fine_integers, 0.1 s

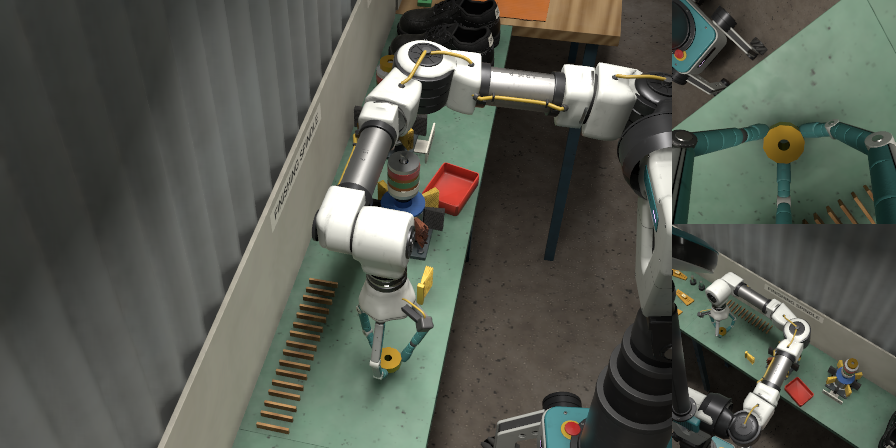R 477 137 38, -1 0 -100, 96 27 -1, 37, tips 0 -24 199, 22 12 199, -22 12 199. Camera 434 956 1195, 10 -69 -71, -99 -10 -4
47747,13667,3829,-18942,-24948,175,3658,0,-2444,19856,2156,1247,19884,-2152,1220,19886

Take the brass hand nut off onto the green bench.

47777,14175,1953,-19098,-24829,51,2180,0,-1263,19547,657,504,19370,-400,266,19289
